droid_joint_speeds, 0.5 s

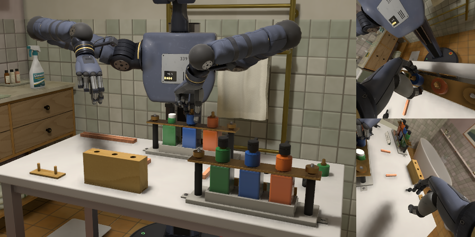R joints 135 64 -124 124 92 -53 29, 471 -210 1043, 0 0 -100, 86 51 0, 39, tips 15 20 124, 24 73 125, 6 74 126, -10 41 66, -22 39 60. L joints 110 30 -111 92 144 -85 -102, 431 93 985, 0 0 -100, 90 44 0, 40, tips 15 -19 124, 24 -74 125, 6 -74 125, -10 -41 62, -22 -40 56. Torso joints 643. Base. Camera 1655 211 1277, -96 -13 -24, -13 99 0

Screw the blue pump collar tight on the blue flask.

[0.00, 0.00, 0.00, 0.00, 0.00, 0.00, 0.00, 0.59, 0.000, 0.000, 0.000, 0.000, 0.000, 0.000, 0.000, 0.000, 0.000, 0.000, 0.000, 0.000, 0.000, 0.000, 0.000, 0.33, 0.50, -0.29, 0.68, -0.33, 1.24, 1.72, 0.58, 0.000, 0.000, 0.000, 0.000, 0.000, 0.000, 0.000, 0.000, 0.000, 0.000, 0.000, 0.004, 0.000, 0.000, 0.006, 0.001, 0.000, 0.000, 0.000]
